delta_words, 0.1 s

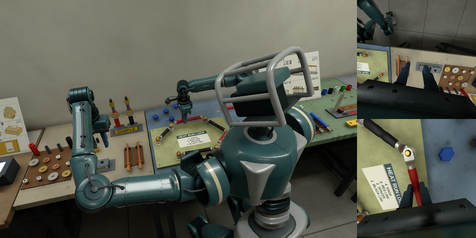R -9 752 947, 0 100 0, -27 0 96, 18. L -325 555 573, 1 100 0, -99 1 -11, 33. Base. Camera 822, -3 62 79, 100 6 0

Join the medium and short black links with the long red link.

R tipaway 0 open 15 L right 0 B500500500
